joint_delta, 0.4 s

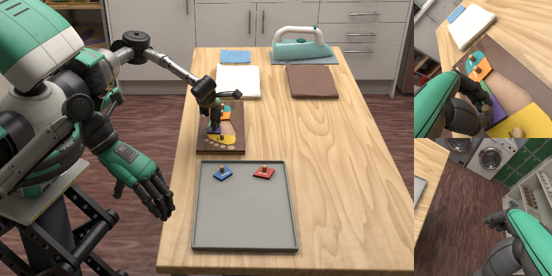R joints 105 60 -64 122 -102 97 -122, 458 -185 285, 0 0 -100, 100 0 0, 96, tips 15 -12 123, 21 106 124, 4 106 125, -13 107 122, -28 104 102. L joints 116 98 -118 124 54 -108 128, 332 494 44, -1 0 -100, 23 -97 0, 6, tips 16 -35 124, 24 -57 126, 6 -55 124, -10 -43 56, -22 -42 51. Torso joints 231. Base. Camera 871 -806 899, -34 77 -54, 92 38 -3

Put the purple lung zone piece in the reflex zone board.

L495502497504496505505494t502492498i498507497m500500501r500501500l501500500 B500500500
